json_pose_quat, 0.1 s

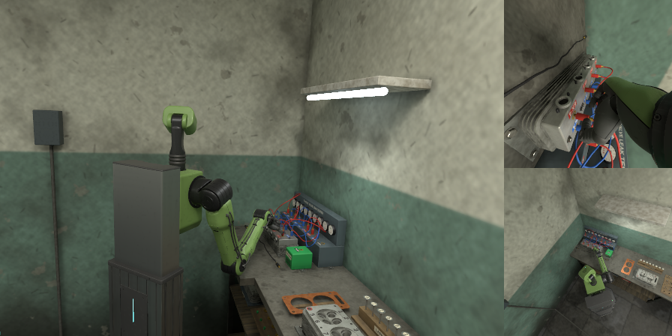R 630 -210 910, 59 -57 -57, 71 71 3, 14, tips 17 26 106, 18 68 108, 6 44 74, -10 40 66. Base. Camera -910 -843 1513, 87 47 -16, 48 -88 5
{"arm": {"position": [0.630, -0.210, 0.910], "rotation": [0.433, 0.346, 0.816, -0.164], "gripper": 0.014, "thumb": [0.017, 0.026, 0.106], "index": [0.018, 0.068, 0.108], "middle": [0.006, 0.044, 0.074], "ring": [-0.010, 0.040, 0.066]}, "base": [0.000, 0.000, 0.000]}

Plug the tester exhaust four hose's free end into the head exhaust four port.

{"arm": {"position": [0.635, -0.213, 0.909], "rotation": [0.439, 0.337, 0.815, -0.172], "gripper": 0.015, "index": [0.018, 0.068, 0.107]}}
